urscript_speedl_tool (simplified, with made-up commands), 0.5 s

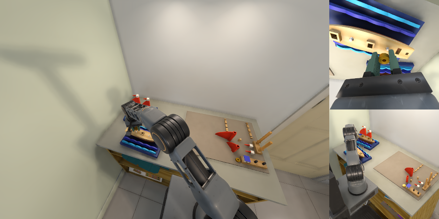R -191 614 429, 0 100 0, -99 0 -14, 25. Base. Camera 1555, 0 71 70, 100 0 0

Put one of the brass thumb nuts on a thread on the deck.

speedl(in_tool([-0.007, 0.016, 0.038, -0.01, 0.00, -0.06]), a=5)
rq_move(251)
set_base([0.000, 0.000, 0.000])
